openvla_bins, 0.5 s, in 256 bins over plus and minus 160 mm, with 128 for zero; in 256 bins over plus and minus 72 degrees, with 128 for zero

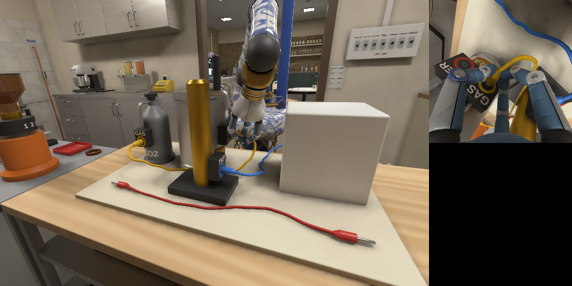R 87 -17 611, -7 70 71, -31 66 -68, 6, tips 0 -16 145, 5 5 141, -3 9 141. Base. Camera 1114, -4 -94 -34

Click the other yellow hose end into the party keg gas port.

116 128 132 128 128 128 69 128 127 130 129 128 130 127 129 130 128 128 128
